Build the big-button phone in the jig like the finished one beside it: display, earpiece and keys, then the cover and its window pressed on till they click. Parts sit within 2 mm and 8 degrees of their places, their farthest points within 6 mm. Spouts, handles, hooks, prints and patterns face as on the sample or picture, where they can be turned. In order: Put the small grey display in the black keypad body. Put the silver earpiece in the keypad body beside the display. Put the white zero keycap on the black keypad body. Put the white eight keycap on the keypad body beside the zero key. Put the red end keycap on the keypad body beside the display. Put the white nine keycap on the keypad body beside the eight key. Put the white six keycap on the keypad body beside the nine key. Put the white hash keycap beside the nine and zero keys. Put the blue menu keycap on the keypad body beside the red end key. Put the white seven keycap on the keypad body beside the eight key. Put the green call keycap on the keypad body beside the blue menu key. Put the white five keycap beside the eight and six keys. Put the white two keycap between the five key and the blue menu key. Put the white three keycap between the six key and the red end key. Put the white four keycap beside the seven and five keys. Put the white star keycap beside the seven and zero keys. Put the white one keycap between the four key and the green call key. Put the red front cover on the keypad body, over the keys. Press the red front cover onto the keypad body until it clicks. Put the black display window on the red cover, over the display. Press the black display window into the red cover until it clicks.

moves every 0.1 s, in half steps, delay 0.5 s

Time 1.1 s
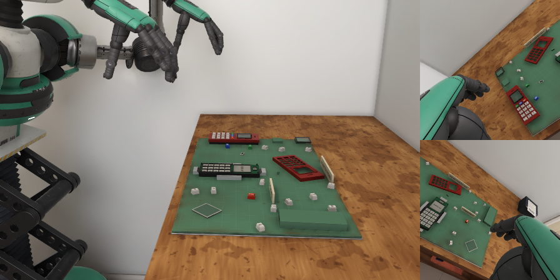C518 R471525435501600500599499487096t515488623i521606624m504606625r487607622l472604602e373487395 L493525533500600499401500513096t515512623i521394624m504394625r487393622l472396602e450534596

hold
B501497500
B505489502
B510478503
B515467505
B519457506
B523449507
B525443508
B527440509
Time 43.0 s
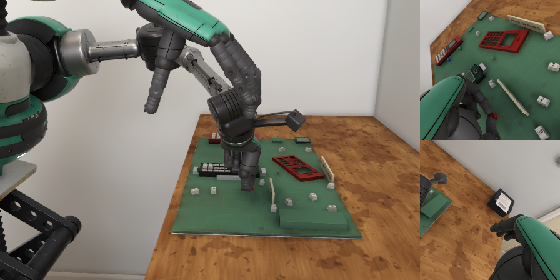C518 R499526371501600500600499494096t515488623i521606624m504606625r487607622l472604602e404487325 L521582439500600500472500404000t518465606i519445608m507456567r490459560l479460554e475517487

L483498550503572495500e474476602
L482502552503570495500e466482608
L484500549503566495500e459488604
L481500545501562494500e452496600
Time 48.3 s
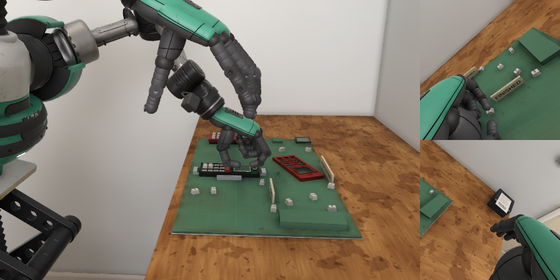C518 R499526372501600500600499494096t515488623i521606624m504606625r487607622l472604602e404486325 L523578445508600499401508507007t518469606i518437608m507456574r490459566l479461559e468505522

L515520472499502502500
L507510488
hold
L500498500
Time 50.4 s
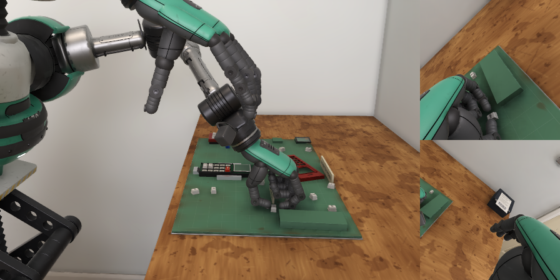C518 R499526372501600500600499494096t515488623i521606624m504606625r487607622l472604602e404487325 L533588424500600499401500513001t517465606i518441608m507456574r490459566l479461559e475513502

L499498502m500500497r500500497l501500497
L500490500t500497499i500502499m500500497
L499480502m500500497r500500497l501500497
L493470507m500500497r500500497e494476510
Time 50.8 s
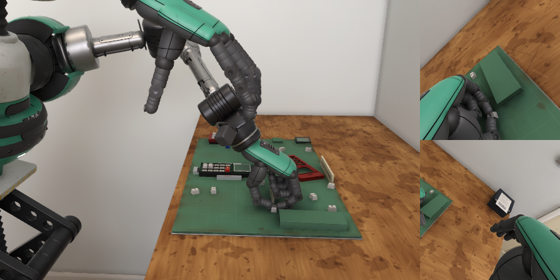C518 R499525372501600500600499494096t515488623i521606624m504606625r487607622l472604602e404487325 L533587424500600499401500513000t517465607i519445609m507456574r490459566l479461559e475513502

L486464519i500503499m500500497l500499498
L476464535500498500500m500500497r499499498
L466474552500496500500
L456486567502494501500
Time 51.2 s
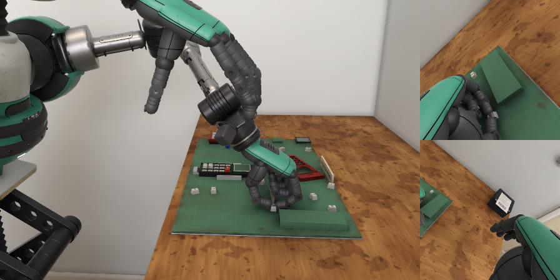C518 R499526372501600500600499494096t515488623i521606624m504606625r487607622l472604602e404487325 L533586424500600499401500512000t518465606i519445607m507456571r490459562l479461556e475513503

L448494576502494501500
L441498583500494500500e468486581
L439498590500494500500e460488586
L439500590501494503500e454494585
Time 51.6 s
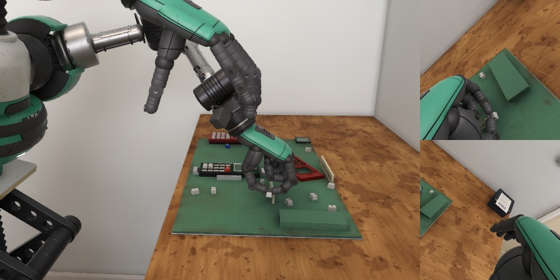C518 R499526371501600500600499494096t515488623i521606624m504606625r487607622l472604602e404486325 L528579431501600499401501511000t517465606i519445608m507456567r490459560l479460554e472507511

L444500583501494503500e452496576
L449506570502494501500
L459514559
L471512543502496501500
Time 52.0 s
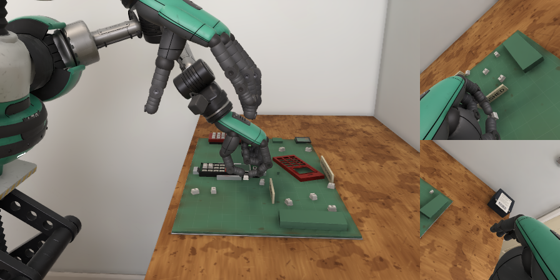C518 R499526371501600500600499494096t515488623i521606624m504606625r487607622l472604602e404487325 L516579447501600499400501507000t517465606i519445608m507456567r490459560l479460554e466505527

L479514529
L490508513
L497504505
hold
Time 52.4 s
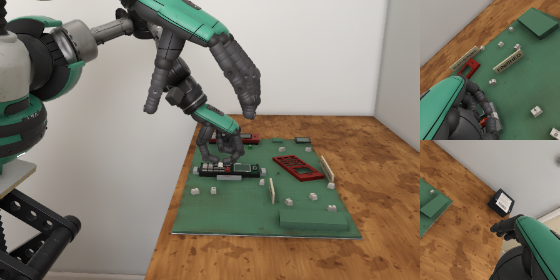C518 R499526372501600500600499494096t515488623i521606624m504606625r487607622l472604602e404487325 L506580462501600499400501503000t517465606i519445608m507456567r490459560l479460554e457505542

hold
L502502501499500494500
L501506503496502491500
L499510502498502492500
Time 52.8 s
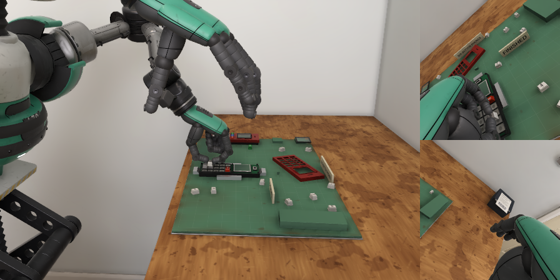C518 R499525371501600500600499494096t515488623i521606624m504606625r487607622l472604602e404487325 L503582466500600500400500502000t517465606i519445608m507456567r490459560l479460554e454507545

L497512501
L498512499
L500510500
L500506500
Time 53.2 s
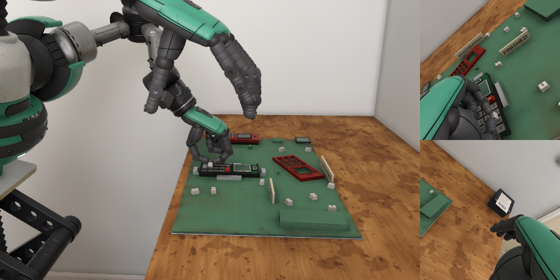C518 R499526371501600500600499494096t515488623i521606624m504606625r487607622l472604602e404487325 L503582466504600499400504502000t517465606i519445608m507456567r490459560l479460554e454508546

L500504500
hold
Ll500500499
Lt500499500i500501500l500500499
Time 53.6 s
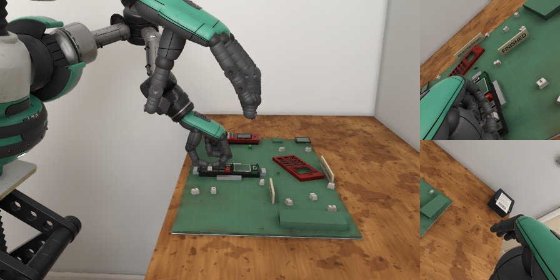C518 R499526371501600500600499494096t515488623i521606624m504606625r487607622l472604602e404487325 L503585466505600499400505503000t517465606i519445608m507456567r490459560l479460554e454509546

L500500500t500501500i500499500l500500501
Lt500502500i500498500l500500501
Lt500503500i500497500
Lt500503500i499496500m500500501r500500501
Lt500501500i499496500m500500504r500500502l501500502
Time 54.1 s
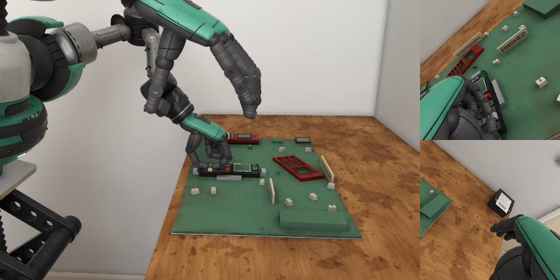C518 R499525372501600500600499494096t515488623i521606624m504606625r487607622l472604602e404487325 L503585466505600499400505503000t517465606i519445608m507456567r490459559l478460554e455509546

Lt500499501m500500505
Lm499500505r500500502l500500502
L500496500t500499500m499500502r500500502l500500502
L500494500m500500502r500500502
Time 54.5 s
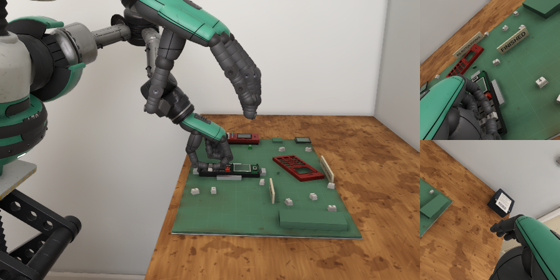C518 R499525372501600500600499494096t515488623i521606624m504606625r487607622l472604602e404487325 L503585466505600499400505503005t517468606i518441608m507456567r490459560l478460555e455509546

L500494500r500500502
Ll501500501
Lr500500501
Lr500501501l500501501
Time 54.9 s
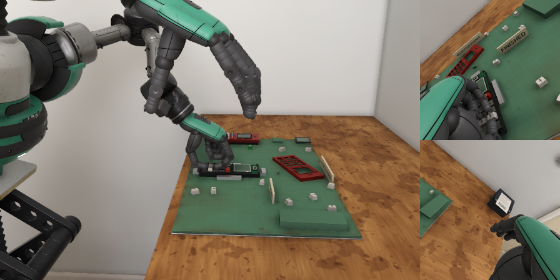C518 R499525372501600500600499494096t515488623i521606624m504606625r487607622l472604602e404487325 L503585466505600499400505503004t517467607i518439608m506457572r490459563l478460557e455509546

L500498500l500501501
L500492500r500501501
L501484498
L509480494e500486496
L517482487t500503500i500497500e509482482
L531490477t500504500i500496500m500500501
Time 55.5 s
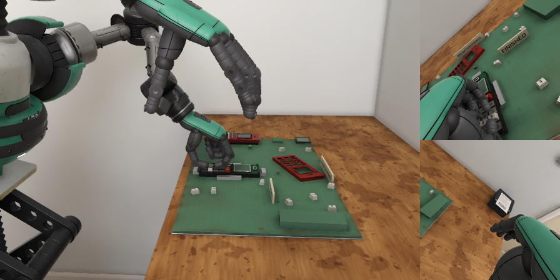C518 R499525372501600500600499494096t515488623i521606624m504606625r487607622l472604602e404487325 L503585466505600499400505503004t517467606i518439608m507457573r490459565l478461559e454509546

L543496465499498502500t500504500
L556498455
L567500450
L575500443502498501500e543500430
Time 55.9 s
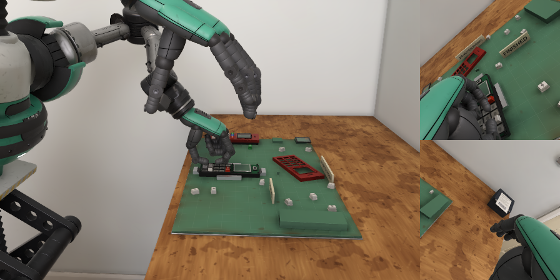C518 R499525372501600500600499494096t515488623i521606624m504606625r487607622l472604602e404487325 L505581465505600499400505503005t517467606i518438608m507457574r490460566l478461559e455507544

L581500438501498503500e542500420
L584500432e540504414
L588500430
L587498432500498500500
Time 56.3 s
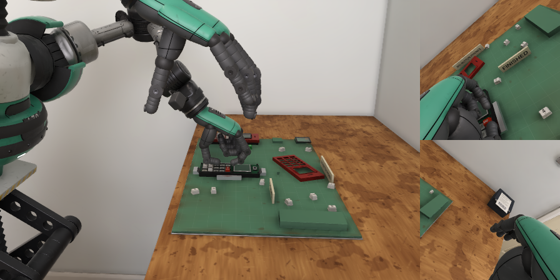C518 R499525372501600500600499494096t515488623i521606624m504606625r487607622l472604602e404487325 L514581458504600499400504502010t517471606i518435608m507457574r490460566l478461559e462506535

L585500435499498502500
L580500439
L574500445500498500500
L562506454
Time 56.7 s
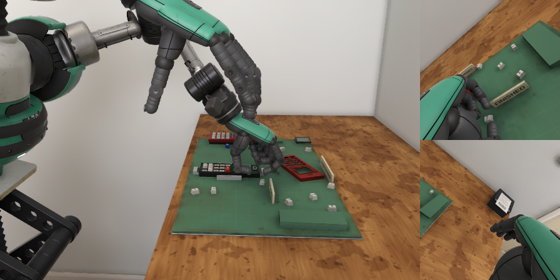C518 R499525372501600500600499494096t515488623i521606624m504606625r487607622l472604602e404486325 L534581443502600499400502501010t517471606i518435608m507457574r490460566l478461559e471508517

L550512461
L537518471
L526516481
L514510492500500500500
